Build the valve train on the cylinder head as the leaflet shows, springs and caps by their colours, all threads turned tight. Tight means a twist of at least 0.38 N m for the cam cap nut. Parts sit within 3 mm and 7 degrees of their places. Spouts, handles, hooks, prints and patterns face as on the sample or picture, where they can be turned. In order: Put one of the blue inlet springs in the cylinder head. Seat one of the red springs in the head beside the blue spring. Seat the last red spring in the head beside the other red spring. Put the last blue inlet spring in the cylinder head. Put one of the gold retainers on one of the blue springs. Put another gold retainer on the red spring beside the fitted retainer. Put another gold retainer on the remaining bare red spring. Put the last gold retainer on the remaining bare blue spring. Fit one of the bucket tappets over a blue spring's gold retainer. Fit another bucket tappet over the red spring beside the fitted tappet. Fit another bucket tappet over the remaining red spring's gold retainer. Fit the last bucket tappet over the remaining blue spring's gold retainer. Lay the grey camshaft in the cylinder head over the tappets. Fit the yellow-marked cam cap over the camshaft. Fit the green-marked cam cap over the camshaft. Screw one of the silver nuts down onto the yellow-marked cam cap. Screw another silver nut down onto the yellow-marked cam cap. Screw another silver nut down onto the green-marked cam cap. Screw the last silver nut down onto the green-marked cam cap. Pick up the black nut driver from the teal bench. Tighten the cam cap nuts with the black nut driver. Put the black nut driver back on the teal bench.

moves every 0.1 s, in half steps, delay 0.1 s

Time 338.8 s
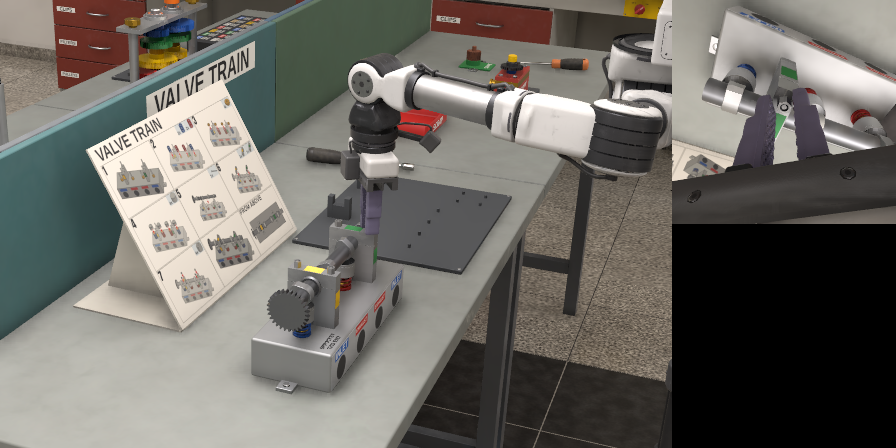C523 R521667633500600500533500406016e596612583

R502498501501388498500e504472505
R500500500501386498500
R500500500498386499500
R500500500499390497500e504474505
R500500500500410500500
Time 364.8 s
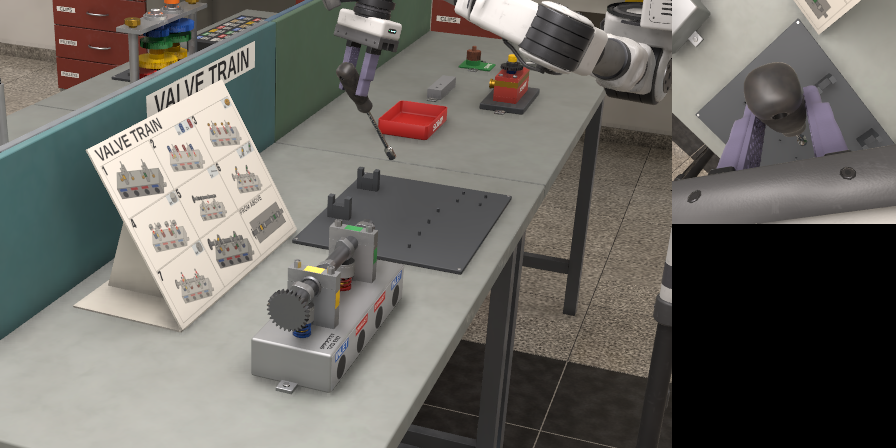C523 R516634705477596481434500575033e589596652

R487458403476480523500e548470483
R489462404476480523500e544478482
R489466404475482522500e530504481
R487468403473482521500e525508482
R486472397474480519500e526498488
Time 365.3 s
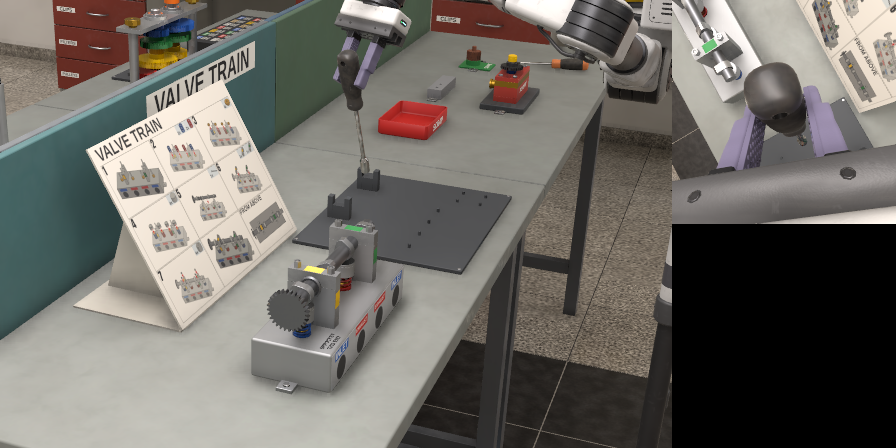C523 R513623678463581454422500562033e602592646

R483470393476480516500e529488492
R481472390480484513500e527492491
R480474391485488509500e524494491
R481480401491492506500e520500491
R483486417495496504500e514504492
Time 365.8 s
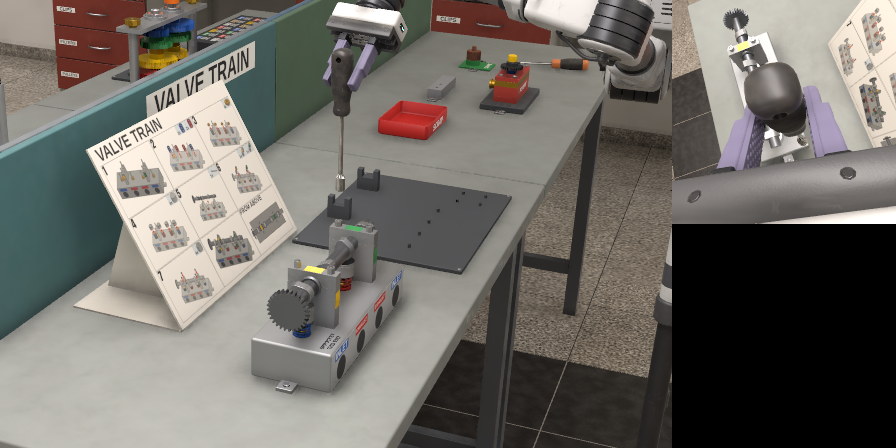C523 R509617653462567436414500551033e607590644

R486494442
R492498464
R496498483
hold
hold
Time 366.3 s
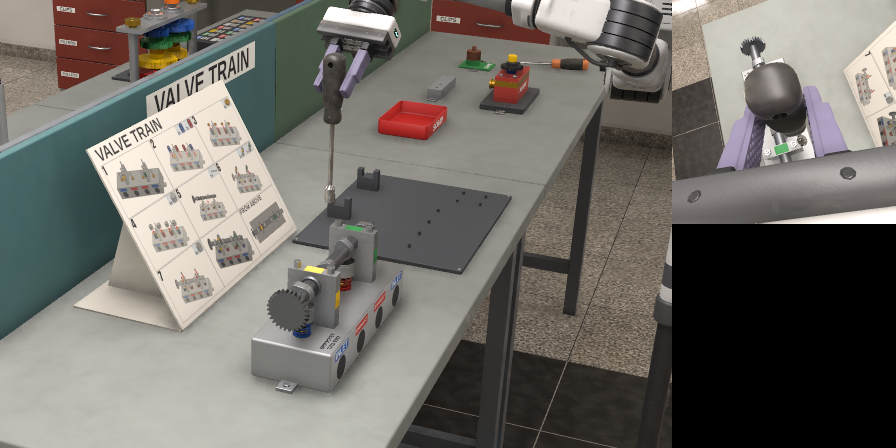C523 R506615639463565434413499549033e610591642

hold
hold
hold
R501500503
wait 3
R503504499
R507510497498498499500
